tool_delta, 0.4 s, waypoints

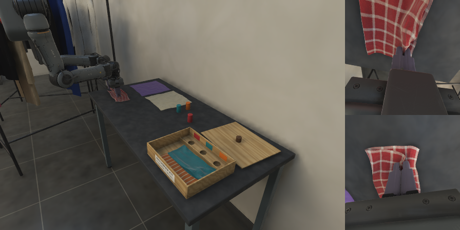R -382 604 1382, 5 100 3, -83 6 -55, 5. L -481 603 1530, 6 100 4, -83 7 -55, 2. Base. Camera 1402, 0 48 88, 100 -1 0

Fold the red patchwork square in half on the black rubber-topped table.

R501506502500500500498 L499505502499500500499 B500500500
